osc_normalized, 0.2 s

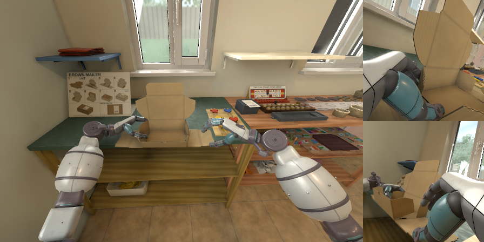R 727 -162 58, 26 72 -64, 57 42 70, 54, tips 22 20 154, 30 95 155, 6 95 154. L 845 159 14, -10 -85 -52, -89 30 -33, 66, tips 43 -17 152, 30 -105 155, 6 -101 154. Base. Head -3 33. Camera 266 -5 444, 84 -4 -54, -5 -100 0

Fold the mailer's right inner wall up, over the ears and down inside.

[-0.085, -0.023, -0.023, -0.078, -0.287, 0.132, 0.09, 0.000, 0.000, 0.000, 0.000, 0.000, 0.000, 0.000, 0.000, 0.000, 0.000, 0.000, 0.000, 0.000, 0.000, 0.000, -0.16, 0.000, 0.000, 0.000, 0.000, 0.000, 0.000, 0.000, 0.000, 0.000, 0.000, 0.000, 0.000, 0.000, 0.000]
